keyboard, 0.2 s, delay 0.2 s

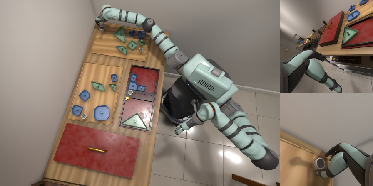R -279 916 855, 0 100 1, -82 -1 57, 29, tips 12 10 104, 13 68 105, 5 36 62. L 265 826 77, 0 100 0, 77 0 64, 81, tips 13 10 103, 18 -89 104, 3 -90 105. Base. Camera 978, 3 95 31, 100 -3 0

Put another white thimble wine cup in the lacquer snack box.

R> a1 f8 w1 x8 thumb 0 2 0 index 0 -3 0
